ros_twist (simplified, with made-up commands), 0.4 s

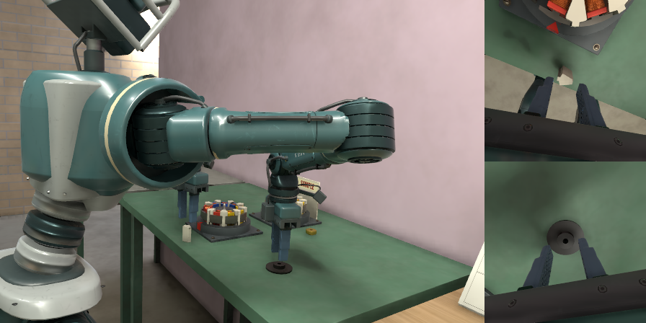R 373 -208 862, 0 0 -100, -46 -89 0, 39. L 298 55 892, 0 0 -100, 3 -100 0, 35. Base. Camera -286 -784 1206, 67 73 -16, 74 -67 5

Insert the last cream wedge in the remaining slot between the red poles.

right_twist: {linear: {x: -0.001, y: -0.003, z: -0.014}, angular: {x: 0.01, y: 0.01, z: 0.03}}
right_gripper: {position: 0.039}
left_twist: {linear: {x: -0.002, y: -0.001, z: -0.014}, angular: {x: 0.01, y: 0.00, z: -0.02}}
left_gripper: {position: 0.035}
cmd_vel: {linear: {x: 0.000, y: 0.000}, angular: {z: 0.000}}
